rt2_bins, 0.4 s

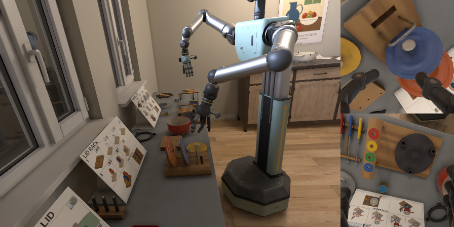R 439 -370 377, 0 0 -100, 0 100 0, 126, tips 0 -75 145, 23 74 147, 0 74 147, -23 74 147. L 617 284 194, 47 11 -88, 72 54 45, 49, tips 0 34 145, 23 -103 129, 0 -32 147, -23 -103 129. Base. Camera 936 1177 686, -19 -91 -37, -96 24 -11

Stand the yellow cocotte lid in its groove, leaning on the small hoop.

0 128 128 128 128 128 128 0 128 128 128 128 128 128 128 128 128 128 128 128 120 106 122 167 135 87 157 128 128 128 128 128 128 128 128 128 128 128 128 128 128 128
